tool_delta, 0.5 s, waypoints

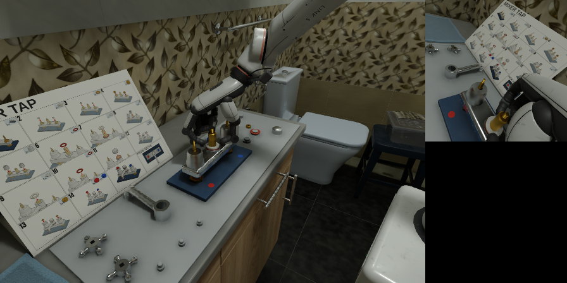R -10 369 588, -1 99 -14, -100 -1 -2, 23, tips 23 34 155, 24 95 157, 9 62 95, -14 59 86, -31 57 78. Base. Camera 453, -1 52 86, 100 2 0

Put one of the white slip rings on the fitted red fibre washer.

R506501469499493516511t496494508i497511506m500500511r500500505l500500504 B500500500
